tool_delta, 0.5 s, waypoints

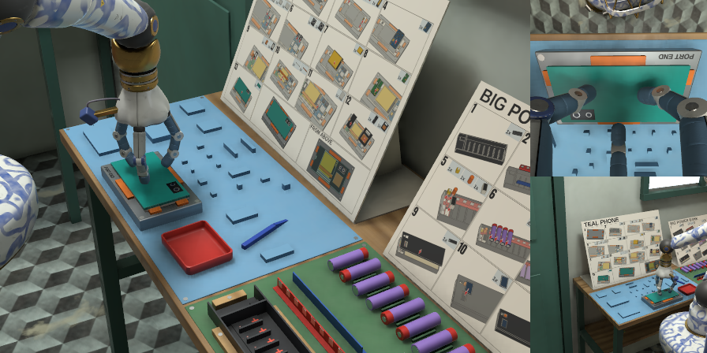R -202 657 1080, 0 100 0, 2 0 100, 51, tips 0 -36 148, 27 16 147, -28 16 147. Base. Camera 717, 0 53 85, 100 0 0

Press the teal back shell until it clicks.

R513492472500500500532t500485499i517510500m483510500 B500500500
